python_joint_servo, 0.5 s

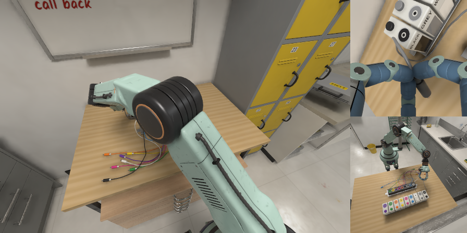R joints -32 38 72 -56 44 -109, 679 264 193, 69 -20 -70, -71 2 -70, 1, tips 0 -2 133, 11 8 133, -9 5 131. Torso joints 291. Base. Camera 49 184 647, 68 -23 -70, -32 -95 0
arm.servo_j([-0.555, 0.659, 1.256, -0.969, 0.768, -1.903])
arm.gripper.move(0.001)
arm.move_thumb(0.000, -0.002, 0.133)
arm.move_index(0.011, 0.008, 0.133)
arm.move_middle(-0.009, 0.005, 0.131)
torso.move(0.291)
base.move(0.000, 0.000, 0.000)

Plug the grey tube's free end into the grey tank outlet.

arm.servo_j([-0.412, 0.856, 1.044, -1.266, 0.696, -1.869])
arm.gripper.move(0.000)
arm.move_thumb(0.000, 0.004, 0.129)
arm.move_index(0.003, 0.001, 0.127)
arm.move_middle(-0.004, 0.002, 0.127)
